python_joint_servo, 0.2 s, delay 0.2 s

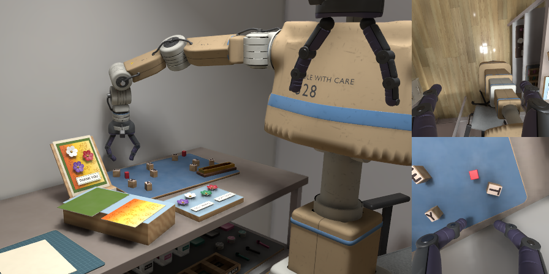R joints 87 78 -122 50 -63 12 99, 215 -741 64, -9 -14 -99, 85 -53 0, 45, tips 0 -31 146, 0 30 147. L joints 142 -3 -146 58 -84 71 -144, 441 212 437, 0 0 -100, 0 -100 0, 126, tips 0 75 146, 0 -74 147. Torso joints 549. Base. Camera 975 509 511, -66 -71 -25, -73 68 2
right.servo_j([1.524, 1.355, -2.130, 0.864, -1.097, 0.207, 1.732])
right.gripper.move(0.045)
right.move_thumb(0.000, -0.031, 0.146)
right.move_index(0.000, 0.030, 0.147)
left.servo_j([2.484, -0.044, -2.549, 1.009, -1.463, 1.246, -2.521])
left.gripper.move(0.126)
left.move_thumb(0.000, 0.075, 0.146)
left.move_index(0.000, -0.074, 0.147)
torso.move(0.549)
base.move(0.000, 0.000, 0.000)

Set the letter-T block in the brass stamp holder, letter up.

right.servo_j([1.527, 1.358, -2.120, 0.873, -1.097, 0.214, 1.735])
right.gripper.move(0.037)
right.move_thumb(0.000, -0.025, 0.146)
right.move_index(0.000, 0.025, 0.147)
